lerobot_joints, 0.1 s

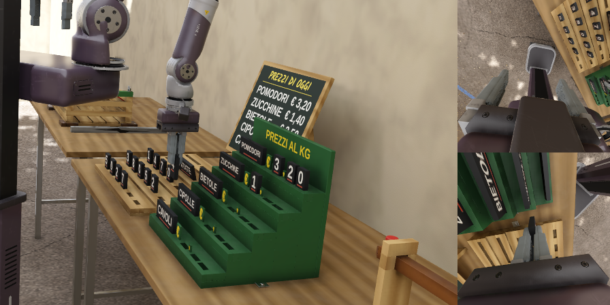R joints 45 27 43 125 -3 -15 -87, 203 -330 166, 1 1 -100, -70 71 0, 9. L joints -9 -8 11 123 0 54 9, 318 145 454, 0 0 -100, 0 -100 0, 94. Torso joints 872. Base. Camera -1201 -1000 545, 91 34 -22, 37 -92 9
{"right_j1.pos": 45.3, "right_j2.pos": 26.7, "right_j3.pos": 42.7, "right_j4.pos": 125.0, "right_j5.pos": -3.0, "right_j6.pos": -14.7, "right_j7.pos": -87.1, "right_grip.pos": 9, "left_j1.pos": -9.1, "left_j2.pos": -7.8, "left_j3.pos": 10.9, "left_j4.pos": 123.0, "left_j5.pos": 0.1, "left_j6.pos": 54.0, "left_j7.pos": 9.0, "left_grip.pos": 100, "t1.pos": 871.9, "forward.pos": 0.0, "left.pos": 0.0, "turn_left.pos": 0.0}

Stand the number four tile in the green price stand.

{"right_j1.pos": 56.2, "right_j2.pos": 23.4, "right_j3.pos": 38.3, "right_j4.pos": 124.3, "right_j5.pos": -2.0, "right_j6.pos": -6.3, "right_j7.pos": -99.0, "right_grip.pos": 0, "left_j1.pos": -9.3, "left_j2.pos": -7.8, "left_j3.pos": 10.9, "left_j4.pos": 123.0, "left_j5.pos": 0.0, "left_j6.pos": 54.0, "left_j7.pos": 9.3, "left_grip.pos": 100, "t1.pos": 871.9, "forward.pos": 0.1, "left.pos": 0.2, "turn_left.pos": 0.0}
